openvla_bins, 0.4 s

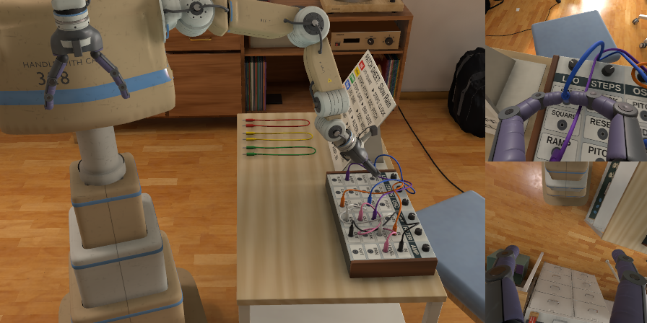R -307 -127 1066, 1 82 57, 96 -17 23, 126, tips 0 -74 146, 0 74 147. L 385 25 1565, 65 51 56, 26 55 -79, 5, tips 0 11 129, 0 -11 130. Base. Camera 1732, -2 -82 -57

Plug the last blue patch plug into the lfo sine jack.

128 128 128 128 128 128 255 128 128 128 128 128 128 128 134 133 129 127 129 0 128 128 128 128 128 128 128 128 128
